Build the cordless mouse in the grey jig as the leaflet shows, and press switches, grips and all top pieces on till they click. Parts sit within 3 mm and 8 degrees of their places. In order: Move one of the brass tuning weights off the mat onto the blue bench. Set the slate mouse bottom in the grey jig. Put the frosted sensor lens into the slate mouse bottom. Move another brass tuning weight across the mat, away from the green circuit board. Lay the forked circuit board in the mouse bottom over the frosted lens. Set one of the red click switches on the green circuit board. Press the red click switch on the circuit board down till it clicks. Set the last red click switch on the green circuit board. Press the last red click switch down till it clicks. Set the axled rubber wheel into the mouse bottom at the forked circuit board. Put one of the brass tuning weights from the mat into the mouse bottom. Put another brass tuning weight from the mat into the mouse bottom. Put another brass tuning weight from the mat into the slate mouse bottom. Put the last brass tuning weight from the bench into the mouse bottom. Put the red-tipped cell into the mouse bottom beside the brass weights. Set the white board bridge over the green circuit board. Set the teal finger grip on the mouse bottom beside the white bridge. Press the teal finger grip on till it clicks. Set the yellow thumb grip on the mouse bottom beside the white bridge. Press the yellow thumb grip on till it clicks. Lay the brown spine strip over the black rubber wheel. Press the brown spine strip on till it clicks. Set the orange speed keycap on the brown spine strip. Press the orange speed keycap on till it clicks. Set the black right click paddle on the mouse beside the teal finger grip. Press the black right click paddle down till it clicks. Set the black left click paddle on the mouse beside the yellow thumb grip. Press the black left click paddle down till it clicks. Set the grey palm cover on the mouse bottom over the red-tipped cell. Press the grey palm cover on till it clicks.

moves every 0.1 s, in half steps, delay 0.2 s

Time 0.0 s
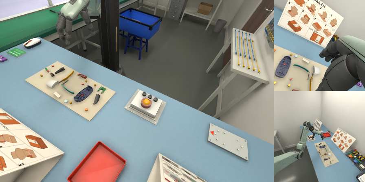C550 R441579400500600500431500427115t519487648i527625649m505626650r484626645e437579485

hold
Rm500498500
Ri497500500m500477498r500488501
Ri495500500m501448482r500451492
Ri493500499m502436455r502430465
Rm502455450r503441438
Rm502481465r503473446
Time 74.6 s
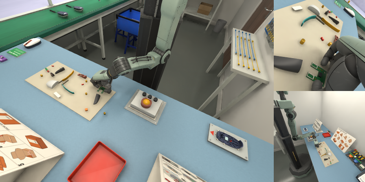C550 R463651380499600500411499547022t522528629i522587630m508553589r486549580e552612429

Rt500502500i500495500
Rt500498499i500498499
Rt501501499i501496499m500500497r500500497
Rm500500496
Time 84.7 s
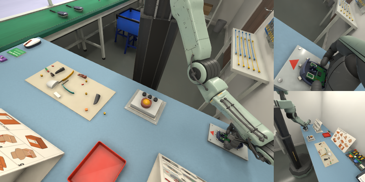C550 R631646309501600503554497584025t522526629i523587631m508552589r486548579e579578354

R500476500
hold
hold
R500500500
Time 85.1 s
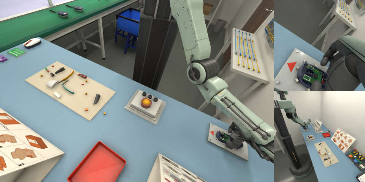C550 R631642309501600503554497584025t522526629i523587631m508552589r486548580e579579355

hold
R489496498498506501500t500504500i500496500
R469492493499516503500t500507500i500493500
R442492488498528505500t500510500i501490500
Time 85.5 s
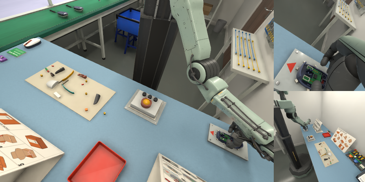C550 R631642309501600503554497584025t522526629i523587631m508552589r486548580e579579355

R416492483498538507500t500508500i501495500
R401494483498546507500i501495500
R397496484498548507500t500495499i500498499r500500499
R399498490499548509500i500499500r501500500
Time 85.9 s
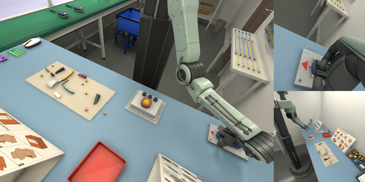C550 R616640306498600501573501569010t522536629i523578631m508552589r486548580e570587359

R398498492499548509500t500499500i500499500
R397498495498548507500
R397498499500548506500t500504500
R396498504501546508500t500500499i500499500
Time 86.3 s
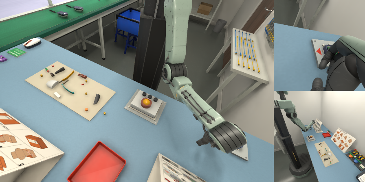C550 R593639303493600502593506537012t522533629i524576631m508552589r487548580e556596367

R397500506501546508500t500502499i500496499m500500498r499500498
R398500508498548507500t500502500i500499500m500500501r499500500
R399500511498548507500t500501500i500499499m500500501
R399500516500548506500t500502500i500502500r500500501
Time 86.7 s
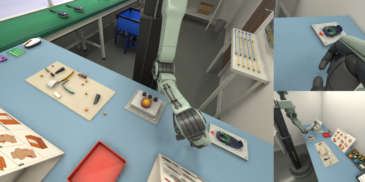C550 R570639304490599506599510501008t522536628i524574630m508552588r487548579e546602377

R398500518500548506500t500501500
R399500522500546506500
R400500524500546504500
R401500528500548504500
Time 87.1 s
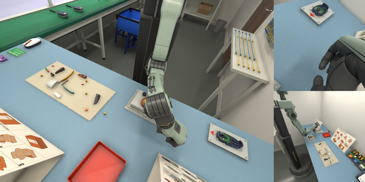C550 R547638308489599509592513464007t522537628i524575630m508552590r486548579e539606387

R401500532500548506500
R402500534500548506500
R404500535500548504500
R406502539500548504500
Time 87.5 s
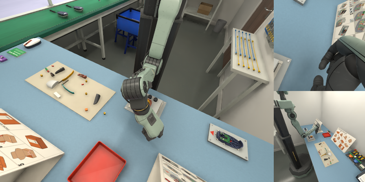C550 R527638313490599512576515437007t522537628i524575630m508552590r486548579e535609396

R405502543500548504500
R406500545500550504500
R409500546500550504500
R410502550498548505500
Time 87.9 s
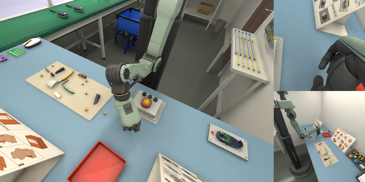C550 R506638322494599514547516413007t522537628i524575630m508552590r486548579e534610405

R411502554498548505500
R412502556500550504500
R415502557500550504500
R418502560498550505500
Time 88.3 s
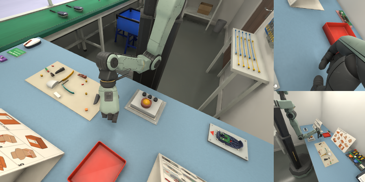C550 R484639335498599514506514401007t522537628i524575630m508552590r486548579e534611411

R420502563497550503500
R421502567497550503500
R421502567498550505500
R426504569498550505500
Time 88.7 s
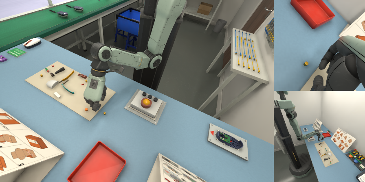C550 R466639349502599511467512406007t522537628i524575630m508552590r486548579e535612415

R429504572496550506500
R432504574496552506500
R433504575496552506500
R436506578496552506500
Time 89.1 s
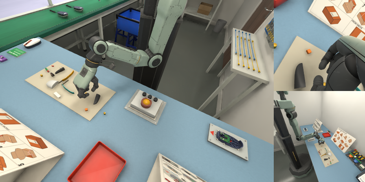C550 R450639364504600506433507426007t522537628i524575630m508552590r486548579e537612418

R439508580496552506500
R450510569498546505500
R465512552498534505500
R479510530500520504500
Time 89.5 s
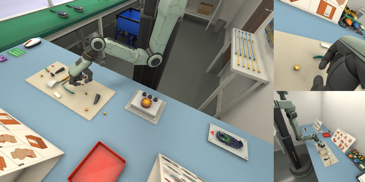C550 R436641381502600500410502457007t522537628i524575630m508552590r486548579e538612420

R492504512
hold
hold
hold
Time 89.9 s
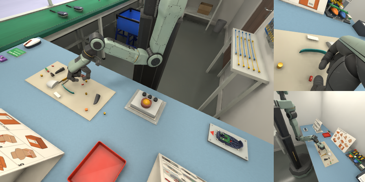C550 R432642387500600499405500469007t522537628i524575630m508552590r486548579e538612420

hold
R500518500
R500534500500498500500
R502534499
R499526498
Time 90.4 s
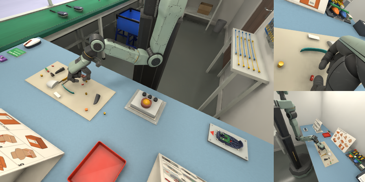C550 R432645387500600500405500469007t522537628i524575630m508552590r486548579e539612420

R499518498
R500510500
R500506500
hold
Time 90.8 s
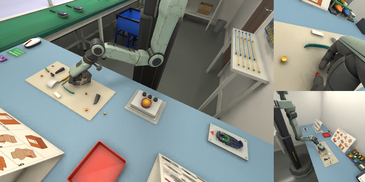C550 R432650387500600500405500468007t522537628i524575630m508552590r486548579e540612421

R500500500
Rt500501500i500499500
Rt500504500i500496500
hold
Ri501495500
Rt500502500i501495500
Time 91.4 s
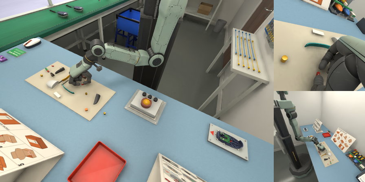C550 R432650387500600500405500468006t523539628i524574630m508552590r486548579e541612421

Rt500502500
Rt500503500i500495500
Rt500499500i500499500
Rt500502498i500498498m500500498r500500498
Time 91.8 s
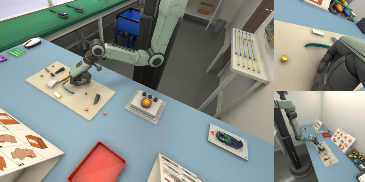C550 R432650387500600500405500468000t523542628i525569630m508552590r486548579e541612421

Ri500497498m500499496r500500496
Rt500504498i500496498
R500498500t500504499m500500496r500500496
R500494500m500500496r500500497
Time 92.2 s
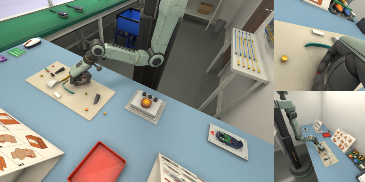C550 R432650387500600500405500468000t522541628i525568630m508552588r486549577e541612421

R500486500m500500496r500500497
R500478500m500500496r500501497
R500468500
R500462500m500501497r500501498
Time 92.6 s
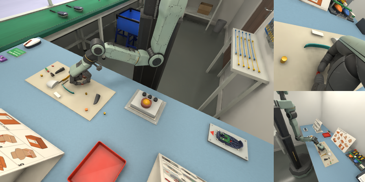C550 R432649387500600500405500468000t522541629i525568631m508552582r486549573e540612421

R500476500
R500492500m500501498r500501498
hold
hold
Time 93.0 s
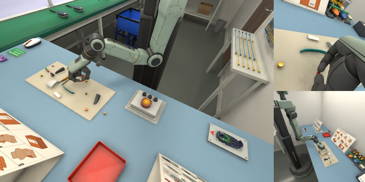C550 R432642387500600500405500468000t522541629i525568631m508553579r486550571e539612420

R510478492500496500500
R524456480499490498500
R549448461501480497500
R573450444501470497500
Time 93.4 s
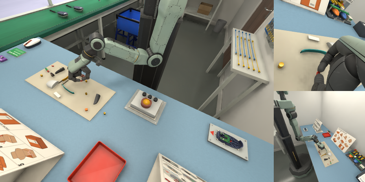C550 R433640386500600500406500467000t522541629i525568631m508553578r486551569e538612420

R586458434501464497500
R589468431500464496500
R594476431502464495500
R596480433502462495500
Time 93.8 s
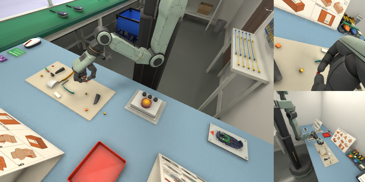C550 R447630375501600501414501449000t522541629i525568631m508553578r486551569e541612421

R597484434500462496500
R599488436500464496500
R600490437500464496500
R600490437500464496500
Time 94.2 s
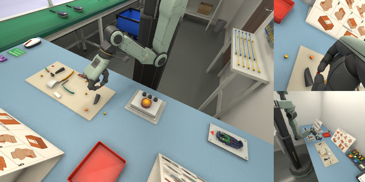C550 R465625362502600503429504430000t522541629i525568631m508553578r486551569e546612422

R603492439502464495500
R606494442502464495500
R607496443501464497500
R608496445501464497500
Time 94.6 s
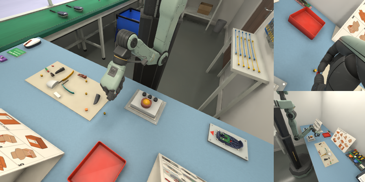C550 R490623347502600506454507412000t522541629i525568631m508553578r486551569e547612424

R609498449500464496500
R609500449502464495500
R610500451503464497500
R610500453501466497500
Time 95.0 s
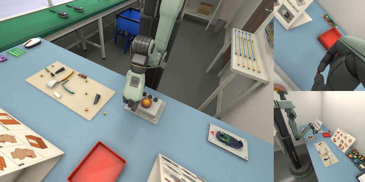C550 R514622336501600509479509403000t522542629i525568631m508553578r486551569e545612424

R612504457501466497500
R613504458501464497500
R613504460503464497500
R616506461503466497500
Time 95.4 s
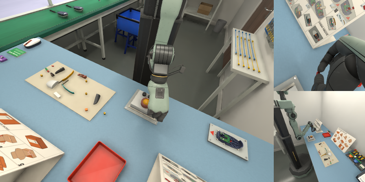C550 R538622326498599511505511401000t522542629i525568631m508553578r486551569e544612417

R617508463501466497500
R616508468501464497500
R617510470501464497500
R618514471502466499500
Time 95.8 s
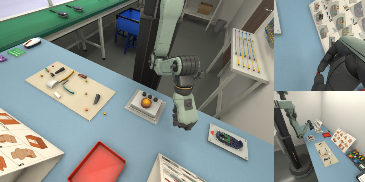C550 R563623318495599513531514406000t522542629i525568631m508553578r486551569e546611408

R617516474502466499500
R617518476501464497500
R616522478501464497500
R616528483502464499500
